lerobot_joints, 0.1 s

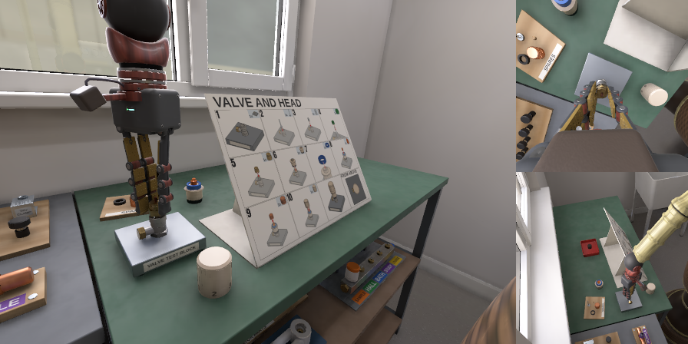R joints 21 22 35 90 0 33 66, 553 -202 870, 0 0 -100, -100 -5 0, 23. Torso joints 249. Base. Camera 241 48 1046, 42 -85 -31, -89 -45 4
{"j1.pos": 21.2, "j2.pos": 22.0, "j3.pos": 35.3, "j4.pos": 89.6, "j5.pos": 0.2, "j6.pos": 32.7, "j7.pos": 65.7, "grip.pos": 17, "t1.pos": 249.4, "forward.pos": 0.0, "left.pos": 0.0, "turn_left.pos": 0.0}

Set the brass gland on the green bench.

{"j1.pos": 21.3, "j2.pos": 22.1, "j3.pos": 35.3, "j4.pos": 89.5, "j5.pos": 0.3, "j6.pos": 32.9, "j7.pos": 37.0, "grip.pos": 7, "t1.pos": 249.4, "forward.pos": 0.0, "left.pos": -0.1, "turn_left.pos": 0.0}
